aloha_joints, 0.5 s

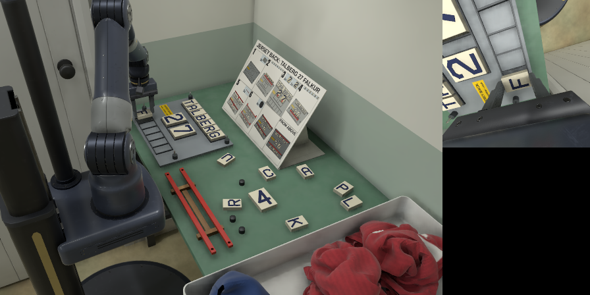R joints -63 45 85 0 50 154, 275 426 52, 0 0 -100, -100 2 1, 55. Torso joints 480. Base. Camera -82 -910 925, 36 70 -61, 89 -46 0
[-1.100, 0.786, 1.476, 0.007, 0.879, 2.683, 0.50, 0.480, 0.000, 0.000, 0.000]

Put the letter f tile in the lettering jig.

[-1.099, 0.806, 1.483, 0.007, 0.852, 2.681, 0.41, 0.480, 0.000, 0.000, 0.000]
